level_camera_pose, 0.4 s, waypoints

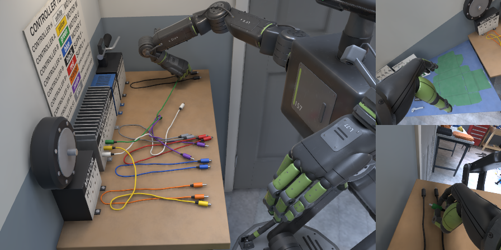R -45 750 1271, 9 91 41, 98 0 -21, 2, tips 18 34 106, 18 57 108, 6 45 62, -10 43 55, -22 42 50. L 167 402 336, 0 100 0, 96 0 26, 96, tips 15 12 123, 21 -106 124, 4 -106 125, -13 -107 122, -28 -104 102. Base. Camera 1634, -1 63 78, 100 2 0
R489687568509591541598500479002t500500500i500500500m500500500r500500500l500500500 L542600334500600500596500526096t500500500i500500500m500500500r500500500l500500500 B500500500

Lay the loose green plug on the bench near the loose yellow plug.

R490687570509591541598500479000t500509495i502489493m500500501r500500501 L542601334 B500501500
